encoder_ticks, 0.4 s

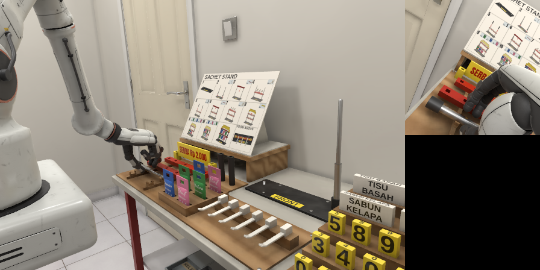R joints -56 44 113 77 -48 -3, 520 445 40, 27 14 -95, 96 0 27, 25, tips 22 44 176, 33 90 178, 9 90 178, -14 57 94, -31 55 84. Torso joints 565. Base. Camera 89 -515 376, 57 79 -22, 80 -60 -7
1414,2551,3339,2928,1507,2012,25,22,44,176,33,90,178,9,90,178,-14,57,94,-31,55,84,565,0,0,2048

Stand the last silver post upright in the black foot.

1413,2564,3335,2920,1502,2026,25,21,43,176,33,90,178,9,89,178,-14,57,94,-30,55,84,565,0,0,2048
